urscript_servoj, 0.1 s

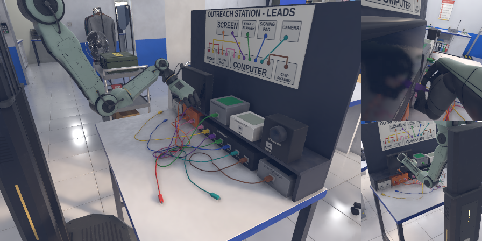R joints -19 16 99 -45 -96 101, 663 37 148, 47 1 -88, 8 -100 4, 6, tips 22 38 128, 24 73 131, 8 54 75, -14 52 67. Torso joints 691. Camera 172 -937 566, 35 84 -42, 92 -39 -1
servoj([-0.3360, 0.2846, 1.7252, -0.7824, -1.6783, 1.7602])
rq_move(242)
set_thumb([0.022, 0.038, 0.128])
set_index([0.024, 0.073, 0.131])
set_middle([0.008, 0.054, 0.075])
set_ring([-0.014, 0.052, 0.067])
set_torso([0.691])

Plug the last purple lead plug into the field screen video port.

servoj([-0.3375, 0.2980, 1.7075, -0.7816, -1.6727, 1.7624])
rq_move(255)
set_thumb([0.026, 0.062, 0.116])
set_index([0.029, 0.050, 0.116])
set_ring([-0.014, 0.051, 0.067])
